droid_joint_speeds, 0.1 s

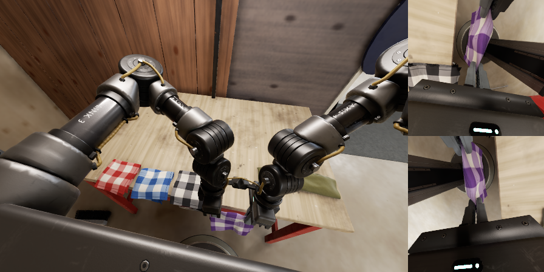R joints 103 10 -128 140 -41 -8 117, 259 -103 904, -25 15 -96, 97 1 -25, 5. L joints 90 1 -106 128 -62 -3 124, 260 0 904, -25 -15 -96, -97 2 25, 4. Torso joints 757. Base. Camera 125 15 1448, 63 12 -77, 18 -98 0

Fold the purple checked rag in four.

[-0.17, 0.01, -0.08, -0.21, 0.00, -0.02, -0.21, 0.94, -0.16, 0.08, -0.10, -0.20, 0.06, -0.02, -0.30, 1.00, 0.003, 0.000, 0.000, 0.00]
